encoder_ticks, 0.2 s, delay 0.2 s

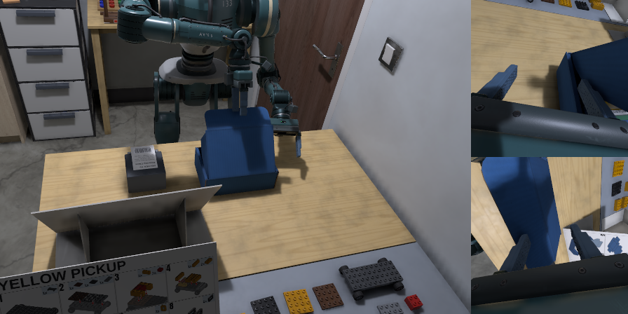R joints 103 7 -97 101 76 -84 2, 446 53 263, 42 2 -91, 91 5 42, 66. L joints -11 14 -4 122 10 -50 5, 472 226 93, 85 -11 -52, -13 -99 1, 100. Torso joints 425. Base. Camera 1382 -256 926, -71 24 -66, 22 97 12
3215,2130,948,3200,2916,1098,2074,66,1920,2203,2004,3434,2157,1478,2100,100,425,0,0,2048

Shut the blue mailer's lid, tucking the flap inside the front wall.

3168,2122,904,3238,2855,1119,2135,66,1916,2201,1999,3412,2149,1491,2095,100,425,0,0,2048
